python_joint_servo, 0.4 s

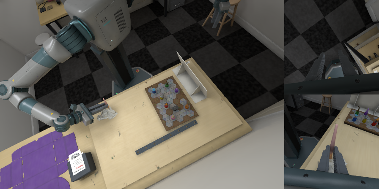R joints 116 116 -133 123 -56 67 94, 287 -386 938, 11 79 -60, 99 -13 1, 12. L joints 110 76 -118 102 93 -80 65, 519 537 977, 1 -1 -100, 64 -77 1, 42. Torso joints 742. Base. Camera 720 -365 1700, -34 22 -91, 77 63 -14
right.servo_j([2.023, 2.028, -2.330, 2.146, -0.981, 1.174, 1.635])
right.gripper.move(0.012)
left.servo_j([1.921, 1.324, -2.057, 1.781, 1.626, -1.402, 1.126])
left.gripper.move(0.042)
torso.move(0.742)
base.move(0.000, 0.000, 0.000)

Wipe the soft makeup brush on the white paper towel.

right.servo_j([2.003, 1.962, -2.364, 2.106, -0.948, 1.114, 1.595])
right.gripper.move(0.000)
left.servo_j([1.920, 1.323, -2.057, 1.779, 1.627, -1.402, 1.126])
